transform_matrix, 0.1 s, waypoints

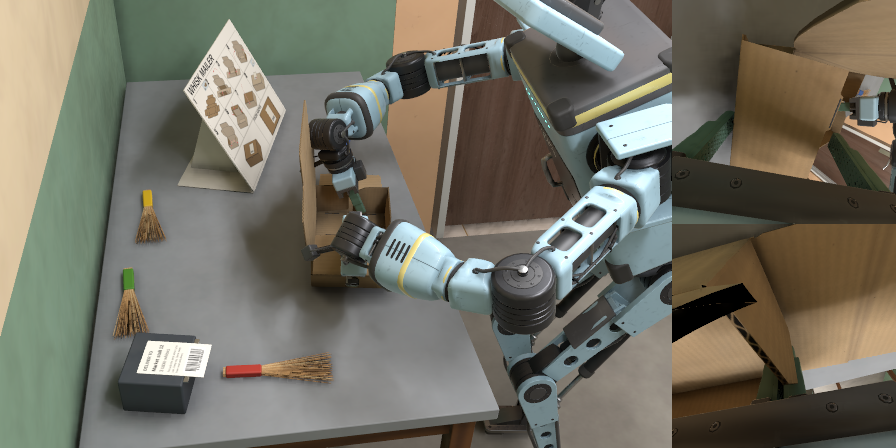R 494 -136 22, -38 4 -92, -8 -100 -1, 2. L 539 122 96, -7 -70 -72, -7 -71 70, 110. Base. Camera 691 1309 1062, -8 -80 -60, -100 8 2
right matrix: 0.919 -0.084 -0.385 0.494 -0.073 -0.996 0.042 -0.136 -0.387 -0.011 -0.922 0.022; gripper: 0.002
left matrix: 0.995 -0.073 -0.067 0.539 -0.099 -0.712 -0.695 0.122 0.003 0.698 -0.716 0.096; gripper: 0.110
base: 0.000 0.000 0.000

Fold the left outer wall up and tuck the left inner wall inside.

right matrix: 0.914 -0.079 -0.399 0.491 -0.066 -0.997 0.048 -0.135 -0.401 -0.017 -0.916 0.011; gripper: 0.000
left matrix: 0.997 -0.051 -0.051 0.539 -0.072 -0.739 -0.670 0.107 -0.003 0.672 -0.741 0.102; gripper: 0.098
base: 0.000 0.000 -0.001
